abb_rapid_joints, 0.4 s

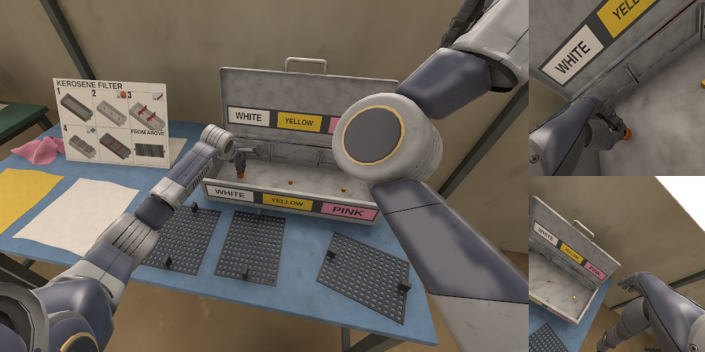R joints -23 109 38 67 -58 -116 -31, 549 -220 489, 0 0 -100, 100 0 0, 96, tips 15 -12 123, 21 106 124, 4 106 125, -13 107 122, -28 104 102. L joints 24 56 -51 59 28 -63 21, 687 201 47, 1 0 -100, -100 0 -1, 0, tips 15 -42 124, 24 -50 125, 6 -52 125, -10 -41 61, -21 -40 55. Torso joints 552. Base. Head 10 45. Camera 114 15 615, 69 12 -71, 17 -99 0
T_ROB_R: MoveAbsJ [-23.4,108.8,38.1,66.5,-58.0,-115.6,-30.9], vmax, fine, tool0;
T_ROB_R: g_MoveTo 96.0;
T_ROB_R: Set_thumb [14.9,-12.0,123.1];
T_ROB_R: Set_index [21.1,105.6,124.2];
T_ROB_R: Set_middle [3.9,106.3,125.3];
T_ROB_R: Set_ring [-12.6,106.7,121.6];
T_ROB_R: Set_little [-28.2,104.4,102.2];
T_ROB_L: MoveAbsJ [23.8,55.8,-51.0,58.9,28.1,-63.4,20.5], vmax, fine, tool0;
T_ROB_L: g_MoveTo 0.0;
T_ROB_L: Set_thumb [14.8,-42.3,123.9];
T_ROB_L: Set_index [24.0,-50.0,125.3];
T_ROB_L: Set_middle [6.4,-51.8,124.9];
T_ROB_L: Set_ring [-9.5,-41.1,60.6];
T_ROB_L: Set_little [-21.1,-39.8,54.7];
Set_torso [551.6];
Set_base [0.0,0.0,0.0];
Set_head [9.9,45.1];

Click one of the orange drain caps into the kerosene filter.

T_ROB_R: MoveAbsJ [-23.3,108.8,38.3,65.9,-57.9,-115.2,-30.6], vmax, fine, tool0;
T_ROB_L: MoveAbsJ [23.3,55.2,-51.1,57.1,27.9,-61.7,20.1], vmax, fine, tool0;
T_ROB_L: Set_thumb [16.7,-55.6,118.8];
T_ROB_L: Set_index [22.0,-42.9,122.3];
T_ROB_L: Set_middle [5.4,-46.3,122.3];
T_ROB_L: Set_ring [-10.1,-42.1,58.0];
T_ROB_L: Set_little [-21.1,-40.8,52.7];
Set_base [0.1,0.0,0.0];
